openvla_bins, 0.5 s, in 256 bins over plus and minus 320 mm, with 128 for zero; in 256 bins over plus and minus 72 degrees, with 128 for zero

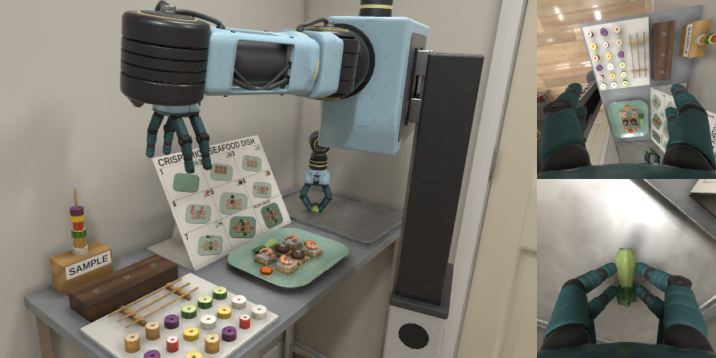R 158 91 1498, -4 95 30, -99 -8 12, 21, tips 19 -19 130, 19 18 130, -19 19 131, -19 -20 131. L -169 -42 823, -4 95 30, -70 -24 67, 112, tips 19 66 131, 19 -66 131, -19 -66 131, -19 66 131. Base. Camera 560, 4 -95 -30

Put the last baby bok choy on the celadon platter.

128 124 125 128 128 128 14 128 128 128 128 128 128 128 128 128 128 128 128 128 128 128 128 128 128 255 128 128 128 128 128 128 128 128 128 128 128 128 128 128 128
